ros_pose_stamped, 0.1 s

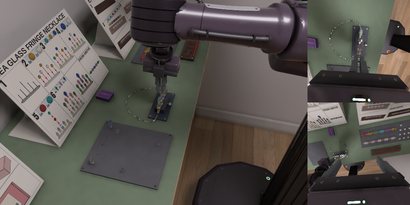R 539 -166 360, 0 0 -100, 0 -100 0, 110. L 436 60 105, 0 0 -100, -100 -9 0, 6. Camera 206 757 724, 25 -68 -68, -94 -35 1
right_pose: {position: {x: 0.5394, y: -0.1658, z: 0.3605}, orientation: {x: 1.000, y: 0.000, z: -0.001, w: 0.000}}
right_gripper: {position: 0.1100}
left_pose: {position: {x: 0.4356, y: 0.0598, z: 0.1048}, orientation: {x: 0.738, y: -0.674, z: 0.000, w: 0.001}}
left_gripper: {position: 0.0058}

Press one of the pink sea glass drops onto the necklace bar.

right_pose: {position: {x: 0.5393, y: -0.1659, z: 0.3604}, orientation: {x: 1.000, y: -0.001, z: -0.001, w: 0.000}}
left_pose: {position: {x: 0.4356, y: 0.0596, z: 0.1011}, orientation: {x: 0.738, y: -0.675, z: 0.000, w: 0.001}}
left_gripper: {position: 0.0000}
